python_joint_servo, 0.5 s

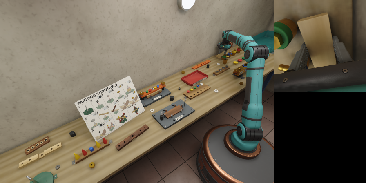R joints -14 27 72 0 81 52, 898 215 26, 0 0 -100, 61 79 0, 49. Base. Camera -840 478 840, 69 34 -64, 36 -93 -11
arm.servo_j([-0.251, 0.474, 1.258, 0.000, 1.405, 0.910])
arm.gripper.move(0.049)
base.move(0.000, 0.000, 0.000)

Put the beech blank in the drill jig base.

arm.servo_j([-0.297, 0.365, 1.281, -0.001, 1.490, 0.956])
arm.gripper.move(0.039)
